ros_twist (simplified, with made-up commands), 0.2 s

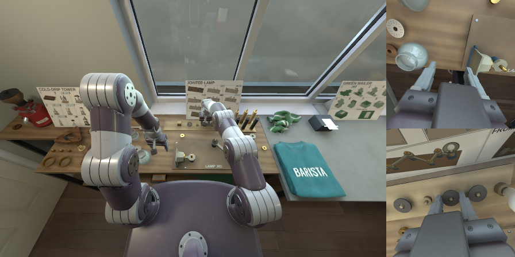R 627 -92 30, 8 -1 -100, 0 -100 1, 40. L 356 188 152, 0 1 -100, -8 -100 -1, 68. Base. Head 0 54. Camera 16 0 820, 58 0 -81, 0 -100 0

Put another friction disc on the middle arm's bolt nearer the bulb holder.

right_twist: {linear: {x: 0.001, y: 0.000, z: 0.020}, angular: {x: 0.00, y: 0.00, z: 0.00}}
right_gripper: {position: 0.030}
left_twist: {linear: {x: 0.000, y: 0.000, z: 0.000}, angular: {x: 0.00, y: 0.00, z: 0.00}}
left_gripper: {position: 0.068}
cmd_vel: {linear: {x: 0.000, y: 0.000}, angular: {z: 0.00}}
head: {pan: 0.00, tilt: 0.00}
